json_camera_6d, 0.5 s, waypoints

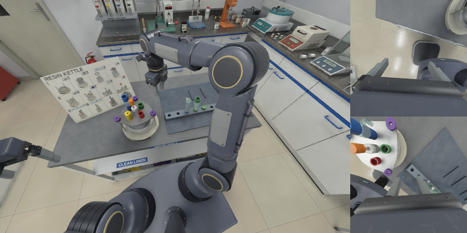R -82 -133 595, -1 57 82, 46 -73 51, 44. L -427 149 350, 0 57 82, 93 -31 21, 110. Base. Head -22 55. Camera 659, 0 -57 -82
{"right": {"position": [-0.082, -0.133, 0.595], "rotation": [-0.889, -0.380, 0.255, 0.457, -0.725, 0.514], "gripper": 0.044}, "left": {"position": [-0.427, 0.149, 0.350], "rotation": [-0.374, -0.759, 0.533, 0.927, -0.307, 0.214], "gripper": 0.110}, "base": [0.000, 0.000, 0.000], "head": [-0.384, 0.960]}

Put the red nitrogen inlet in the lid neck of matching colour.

{"right": {"position": [0.112, -0.140, 0.658], "rotation": [-0.735, -0.558, 0.386, 0.678, -0.604, 0.419], "gripper": 0.044}, "left": {"position": [-0.427, 0.149, 0.350], "rotation": [-0.374, -0.759, 0.533, 0.927, -0.307, 0.215], "gripper": 0.110}, "base": [0.000, 0.000, 0.000], "head": [-0.384, 0.960]}
